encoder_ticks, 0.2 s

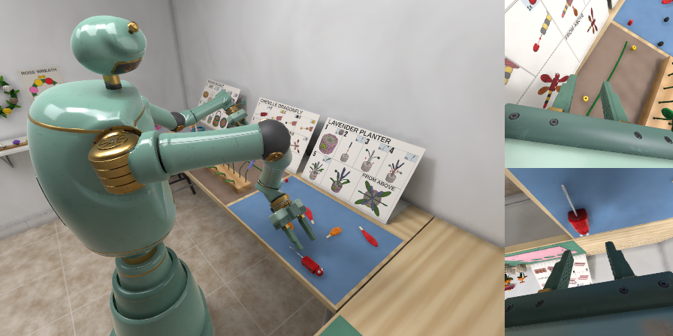R joints 105 14 -147 95 -141 101 -49, 495 -310 78, 22 -77 -60, 96 28 0, 50. L joints 47 38 -4 61 106 -105 -33, 599 405 142, 39 -56 -73, -82 -57 0, 38. Torso joints 326. Base. Camera 134 -782 688, 32 79 -51, 92 -39 -2
3241,2205,374,3124,447,3195,1489,50,2581,2481,2007,2742,3249,850,1669,38,326,0,0,2048

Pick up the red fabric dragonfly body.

3274,2212,373,3158,446,3207,1497,50,2577,2503,1998,2784,3278,848,1697,38,302,0,0,2048
